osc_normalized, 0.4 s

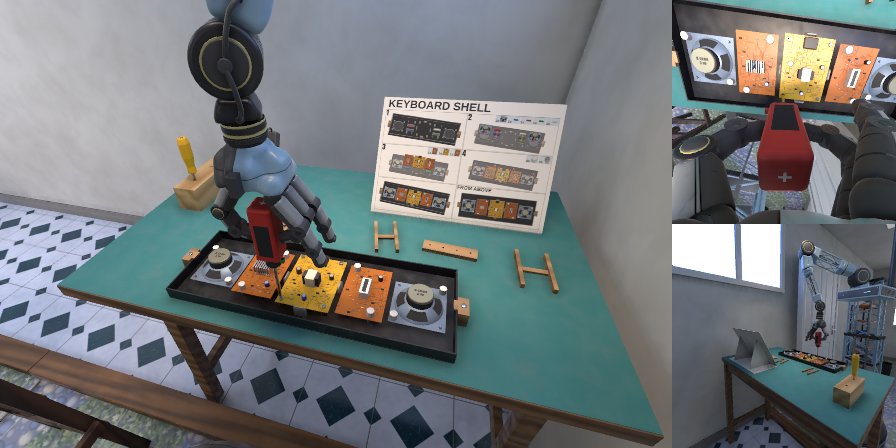R 405 -93 174, 1 -1 -100, 27 -96 1, 35, tips 0 -31 157, 30 96 176, 0 28 160, -30 96 176. Base. Camera 87 -413 523, 69 41 -60, 48 -88 -4

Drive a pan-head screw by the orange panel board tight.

[0.046, -0.205, 0.222, -0.002, -0.003, -0.033, 0.73, 0.000, 0.000, 0.000, 0.000, 0.000, 0.000, 0.000, 0.000, 0.000, 0.000, 0.000, 0.000, 0.000, 0.000, 0.000]
